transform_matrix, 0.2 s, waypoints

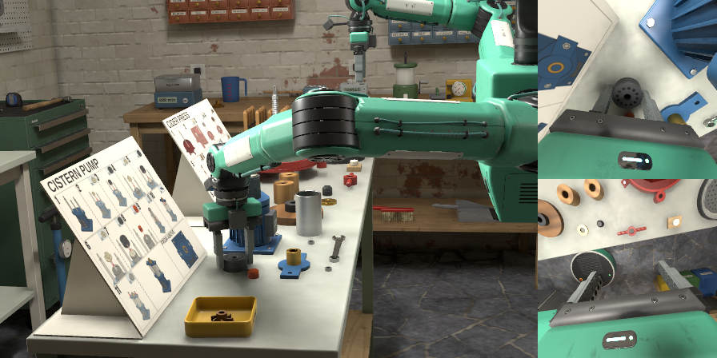R 431 -546 321, 0 0 -100, 0 -100 0, 110. L 645 167 19, 0 1 -100, -86 -51 0, 51. Base. Camera 294 1576 521, 19 -96 -23, -98 -18 -4
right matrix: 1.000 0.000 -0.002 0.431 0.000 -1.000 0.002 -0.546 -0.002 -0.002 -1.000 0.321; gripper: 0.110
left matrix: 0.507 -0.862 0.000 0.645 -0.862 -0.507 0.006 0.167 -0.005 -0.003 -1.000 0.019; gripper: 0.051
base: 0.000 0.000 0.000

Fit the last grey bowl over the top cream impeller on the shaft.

right matrix: 1.000 0.000 -0.002 0.431 0.000 -1.000 0.001 -0.546 -0.002 -0.001 -1.000 0.321
left matrix: 0.507 -0.862 0.001 0.645 -0.862 -0.507 0.005 0.165 -0.004 -0.003 -1.000 0.038; gripper: 0.041
